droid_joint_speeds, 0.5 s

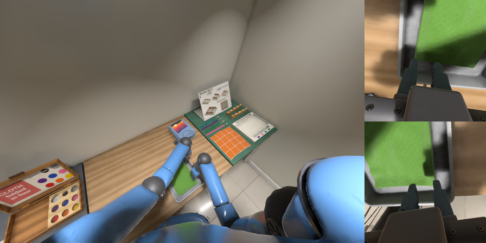R joints -5 -8 103 10 -97 -17, 368 -153 87, -6 16 -98, 39 -91 -17, 27. L joints -38 32 49 -2 -84 -119, 498 -95 88, -2 7 -100, -39 92 7, 27. Torso joints 820. Base. Camera 108 -15 945, 66 -12 -74, -18 -98 0

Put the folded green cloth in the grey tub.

[0.00, 0.00, 0.19, 0.01, -0.20, 0.03, 0.71, 0.01, -0.08, 0.34, 0.00, -0.26, -0.02, 0.72, 0.000, 0.000, 0.000, 0.000]
